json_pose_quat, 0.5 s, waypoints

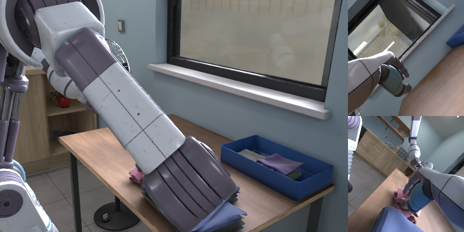R 343 -80 64, 11 51 -85, -6 86 50, 18, tips 21 38 153, 29 77 155, 6 77 154. L 592 328 141, 74 9 -67, -67 24 -70, 23, tips 21 -36 153, 30 -80 155, 6 -80 154. Base. Camera -205 -988 619, 56 77 -31, 81 -59 2
{"right": {"position": [0.343, -0.080, 0.064], "rotation": [0.061, -0.015, 0.963, 0.263], "gripper": 0.018, "thumb": [0.021, 0.038, 0.153], "index": [0.029, 0.077, 0.155], "middle": [0.006, 0.077, 0.154]}, "left": {"position": [0.592, 0.328, 0.141], "rotation": [0.345, -0.575, 0.709, -0.216], "gripper": 0.023, "thumb": [0.021, -0.036, 0.153], "index": [0.030, -0.080, 0.155], "middle": [0.006, -0.080, 0.154]}, "base": [0.000, 0.000, 0.000]}

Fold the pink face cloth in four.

{"right": {"position": [0.342, -0.070, 0.050], "rotation": [0.124, -0.014, 0.974, 0.187], "gripper": 0.019}, "left": {"position": [0.592, 0.328, 0.142], "middle": [0.006, -0.079, 0.155]}}
